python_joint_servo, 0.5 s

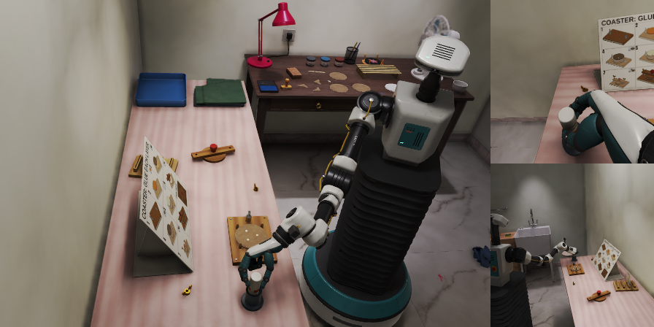R joints 60 7 45 -28 -54 97, 777 -384 93, 66 13 -74, 19 -98 0, 26, tips 15 25 124, 24 66 125, 7 67 125, -10 43 56, -22 42 51. Torso joints 249. Base. Camera 1498 -254 1079, -77 -21 -61, -32 94 8
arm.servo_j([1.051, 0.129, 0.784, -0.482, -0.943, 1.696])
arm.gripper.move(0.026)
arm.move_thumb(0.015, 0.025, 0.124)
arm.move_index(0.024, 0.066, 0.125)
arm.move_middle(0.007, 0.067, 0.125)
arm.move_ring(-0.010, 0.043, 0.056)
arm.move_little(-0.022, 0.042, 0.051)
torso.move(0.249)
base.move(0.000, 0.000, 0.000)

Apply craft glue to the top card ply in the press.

arm.servo_j([1.050, 0.129, 0.782, -0.483, -0.940, 1.698])
arm.gripper.move(0.043)
arm.move_thumb(0.015, 0.015, 0.125)
arm.move_index(0.025, 0.078, 0.126)
arm.move_middle(0.007, 0.078, 0.126)
arm.move_ring(-0.010, 0.042, 0.058)
arm.move_little(-0.022, 0.041, 0.055)
